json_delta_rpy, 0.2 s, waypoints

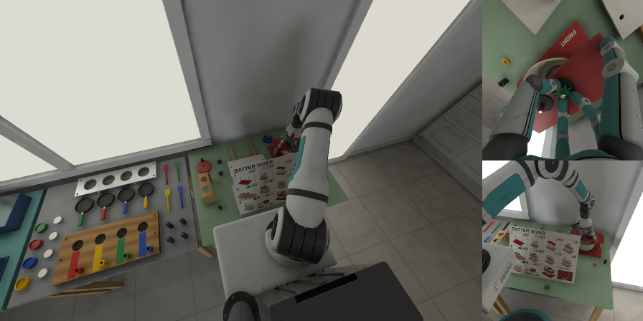R 607 -340 940, -1 -2 -100, 99 -13 -1, 24, tips 0 -20 146, 90 -29 145, 12 17 146, -12 16 146, -100 -33 140. Base. Camera 11 165 1794, 54 -16 -83, -28 -96 0

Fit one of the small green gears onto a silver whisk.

{"arm": {"position": {"x": -0.4, "y": 0.5, "z": -0.2}, "grip": 0.16, "thumb": {"thumb_x": 0.0, "thumb_y": -0.9, "thumb_z": 0.0}, "index": {"index_x": 0.7, "index_y": -0.2, "index_z": -0.6}, "middle": {"middle_x": 0.9, "middle_y": 0.8, "middle_z": 0.0}, "ring": {"ring_x": -0.9, "ring_y": 0.8, "ring_z": 0.0}, "little": {"little_x": -0.1, "little_y": 0.2, "little_z": 0.2}}, "base": {"forward": 0.1, "left": -0.2, "turn_left": 0.0}}
